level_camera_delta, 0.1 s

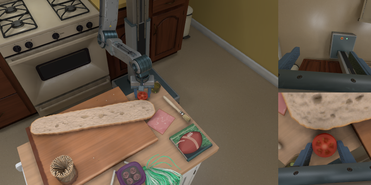R 9 872 725, 1 100 -1, -100 1 -3, 55. L 597 435 1174, 0 100 0, -85 0 -53, 110. Camera 899, -1 76 65, 100 1 0

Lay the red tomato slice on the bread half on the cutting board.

R493457495496498497499 L500500500500500500500
